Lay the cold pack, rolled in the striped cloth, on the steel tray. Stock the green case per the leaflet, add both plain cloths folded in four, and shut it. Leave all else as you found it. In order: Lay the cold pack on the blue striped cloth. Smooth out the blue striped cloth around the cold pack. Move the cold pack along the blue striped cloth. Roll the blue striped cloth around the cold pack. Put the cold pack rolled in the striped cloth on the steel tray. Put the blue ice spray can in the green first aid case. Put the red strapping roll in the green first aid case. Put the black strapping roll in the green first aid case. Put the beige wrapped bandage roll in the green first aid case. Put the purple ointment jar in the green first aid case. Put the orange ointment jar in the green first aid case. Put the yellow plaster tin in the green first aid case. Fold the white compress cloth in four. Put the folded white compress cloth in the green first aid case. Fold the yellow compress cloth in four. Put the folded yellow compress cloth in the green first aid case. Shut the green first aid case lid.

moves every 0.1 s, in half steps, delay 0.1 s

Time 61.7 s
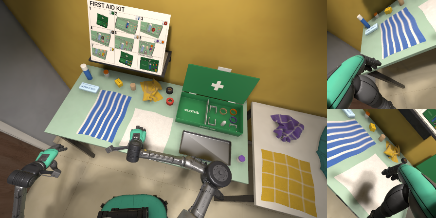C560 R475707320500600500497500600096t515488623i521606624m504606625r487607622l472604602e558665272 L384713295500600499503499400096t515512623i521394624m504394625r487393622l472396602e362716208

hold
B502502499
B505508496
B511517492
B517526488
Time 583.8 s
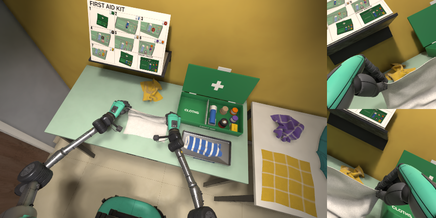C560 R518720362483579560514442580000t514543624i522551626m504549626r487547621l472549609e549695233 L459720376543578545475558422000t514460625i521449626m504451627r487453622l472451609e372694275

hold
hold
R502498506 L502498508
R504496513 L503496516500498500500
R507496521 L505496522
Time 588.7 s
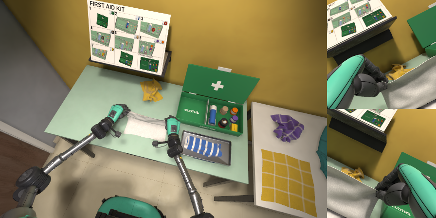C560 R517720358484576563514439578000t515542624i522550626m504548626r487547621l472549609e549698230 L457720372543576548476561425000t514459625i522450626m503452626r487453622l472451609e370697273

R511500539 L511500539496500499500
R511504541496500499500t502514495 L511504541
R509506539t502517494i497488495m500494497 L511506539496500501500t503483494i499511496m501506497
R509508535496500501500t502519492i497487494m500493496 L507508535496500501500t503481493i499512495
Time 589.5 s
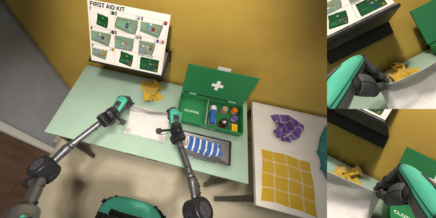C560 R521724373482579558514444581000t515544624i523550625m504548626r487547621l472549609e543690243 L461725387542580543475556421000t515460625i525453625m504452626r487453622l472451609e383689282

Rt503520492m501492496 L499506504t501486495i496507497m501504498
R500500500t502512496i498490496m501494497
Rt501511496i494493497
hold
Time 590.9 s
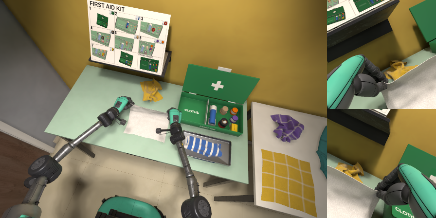C560 R520726371483580557514444582000t513544624i522550626m504550627r487547621l472549609e544692240 L461726385542580543475555421000t514458625i522450626m504452626r487453622l472451609e380692280

R491500465502500499500 L491500465e470518480
R493500465 L491502467502500499500t503485494i498510496m500505497e472516480
R491502465504500499500t503512495i498490496 L491502467504500499500t503486495i499509496e476518478
R491506467t503511496 L491504467
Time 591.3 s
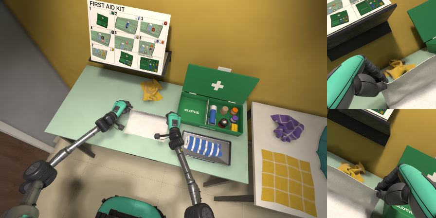C560 R519726364483580558514444581000t513544624i522550626m504550627r487547621l472549609e547696235 L459726378542579544475556421000t514458625i521450626m504452626r487453622l472451609e375695276

R491508467504500499500 L491506465504500499500
R493508466t503513495i499489496m501493496 L491510467m501505498
R493510466502500499500t503512496e510516472 L494512468502500499500t502485495
R492512469504498499500t503511496i499490496e508516472 L492512469504500499500t502487496
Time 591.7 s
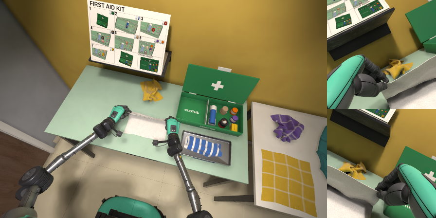C560 R517727356484578560514441580000t513544624i522550626m504550627r487547621l472549609e548701227 L457728370543578546476559423000t514458625i523450625m504452626r487453622l472451609e370701269

R493516471e501520472 L492516469t502487495
R493518471504500501500e495522472 L493518471504500499500
R493520471e493522471 L493520473
R493522473504500499500e493522471 L495522472502500499500
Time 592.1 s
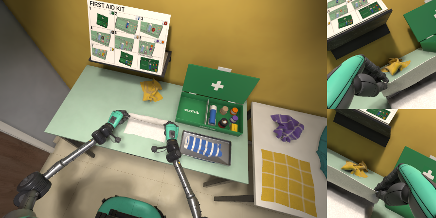C560 R515731350484577562513439578000t514543624i523549625m504549627r487547621l472549609e548706220 L455731364543576548476561424000t514459625i523450625m504452626r487453622l472451609e367705263

R494522475e491522473 L494522475502500499500
R492524475502500499500e491520473 L494524475503500501500
R494522477e489520474 L494524475502500499500
R494524477502500499500e487520475 L494526475502500499500
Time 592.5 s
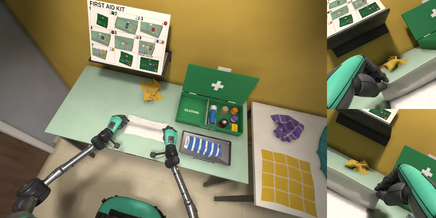C560 R514736345485576564513438577000t514543624i523549625m504549627r487547621l472549609e546710214 L454736358543576549476562425000t514459625i523450625m504452626r487453622l472451609e366710257

R494524477 L494526477502500499500
R496520482 L497518484
R497512490 L499512490502500499500
hold
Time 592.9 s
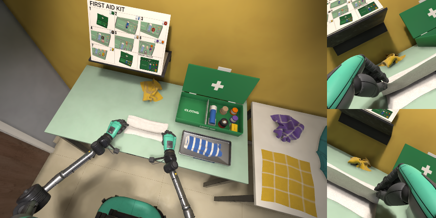C560 R513740340485575564513437577000t514543624i523549625m504549627r487547621l472549609e544713211 L453740354543575550477563426000t514459625i523450625m504452626r487453622l472451609e367713252

R500500500
hold
L500500500
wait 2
R499502498 L499500498
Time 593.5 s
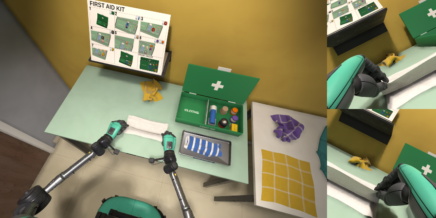C560 R513741340485575564513437577000t514543624i523549625m504549627r487547621l472549609e544713211 L453741354543575550477563426000t514459625i523450625m504452626r487453622l472451609e367713252

R499504496 L499504496
R498508494 L498508494498500501500
R498510492501500502500 L498510492
R499514490 L498512492
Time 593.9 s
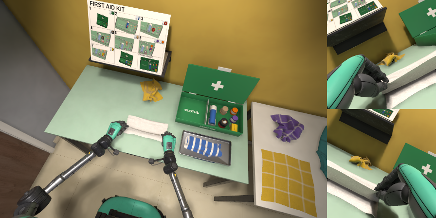C560 R512742339484575564513437577000t514543624i523549625m504549627r487547621l472549609e543714209 L453743353543575550476563426000t514459625i523450625m504452626r487453622l472451609e367714251

R499514490 L499514490
R499514492 L499514490498500501500
R499514492 L498512492
R498510494 L498510494
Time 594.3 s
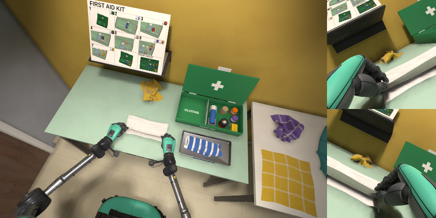C560 R512745337484575564513437577000t514543624i523549625m504549627r487547621l472549609e541716207 L452746351543576549476562425000t514459625i523450625m504452626r487453622l472451609e367715249

R498506494 L499506496
hold
L499500498
hold
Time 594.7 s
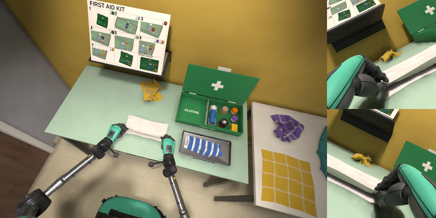C560 R512746337484575564513437577000t514543624i523549625m504549627r487547621l472549609e541717206 L452746351543576549476562425000t514459625i523450625m504452626r487453622l472451609e367715248

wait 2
Rt502510496i498493497m500496497r500501500l500501500 Lt502488496i498507498m500503498r500499500l500499500
R499498498t502500499i499503500m500504498r500508501l499508501 L499498498t501498498i499498500m500495499r500492500l498492501
Rt502488500i500513500m500514499r499515501l498515501 Lt501510500i500487501m500488500r500485500l499485501
R499498498t502483500i499517501m500517499r500518500l500516500 L499498498t501516500i499483500m500485500r500482501l500483500
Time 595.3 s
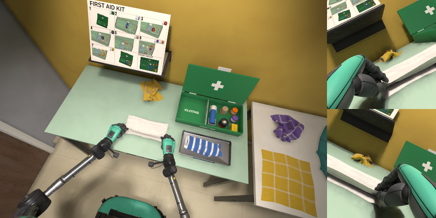C560 R512746336484575564513437577000t513540624i522552626m504554625r487554622l471556610e541717206 L452746350543576549476562425000t514460624i522447626m504447625r487446622l471444610e367715248

R499498498t502483500i499518499m500515500r500514500l501513499 L499498498t501516500i499485500m500488499r501490500
R499498498t500491500i499511499m500507500 L499498498t500509500m500490499r500492500l501494499
R499498498i499504499l501504499 L499498498t500503500m500495500l501496499
R499498498l500502500 L501498497
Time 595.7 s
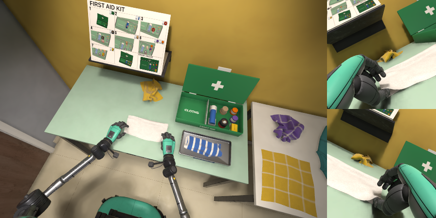C560 R512746336484575564513437577028t515525624i521569625m504568625r487568622l472569609e541716206 L452746350543576549476562425027t515475624i521432626m504433625r487433622l472432609e367715248

R499498496t500501500 L501498497
L499498498
R499498498 Li500501500
hold
hold
